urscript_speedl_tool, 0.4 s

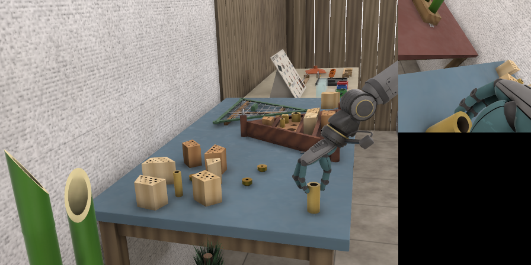R 238 427 916, 0 100 0, -100 0 -4, 25, tips 13 20 104, 20 56 105, 5 57 105. Base. Camera 491, -2 28 96, 100 8 0

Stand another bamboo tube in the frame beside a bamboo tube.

speedl(in_tool([-0.032, -0.002, -0.052, 0.00, 0.00, 0.00]), a=5)
rq_move(228)
set_thumb([0.000, 0.005, 0.000])
set_index([-0.001, -0.005, -0.003])
set_middle([0.000, -0.004, -0.001])
set_base([0.000, 0.000, 0.000])
